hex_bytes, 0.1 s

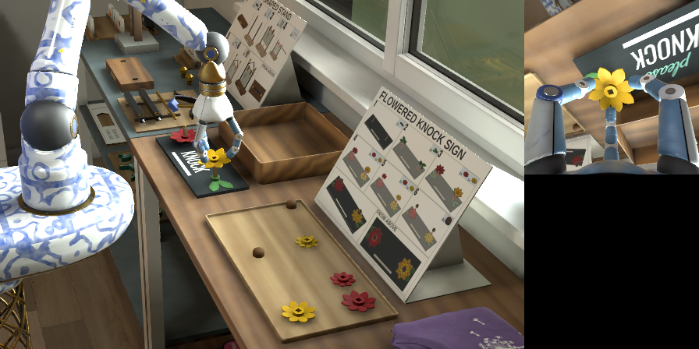R -99 848 1769, 0 100 0, 51 0 86, 57, tips 0 -34 146, 32 17 146, -33 18 146. Base. Camera 930, 1 46 89, 100 -2 0

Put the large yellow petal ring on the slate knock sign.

7FB80B8078818017F2B4F800800800800800800800800800800800800
